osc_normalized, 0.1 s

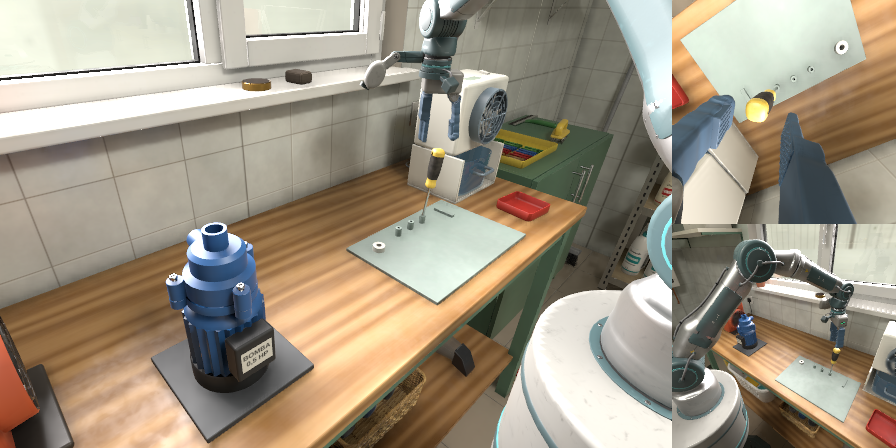R 671 -45 247, 1 -1 -100, 36 93 -1, 54. Base. Camera -127 487 539, 81 -31 -50, -35 -94 3

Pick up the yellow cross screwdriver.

[0.001, -0.024, -0.020, 0.034, 0.001, 0.000, -0.19, 0.000, 0.000, 0.000]
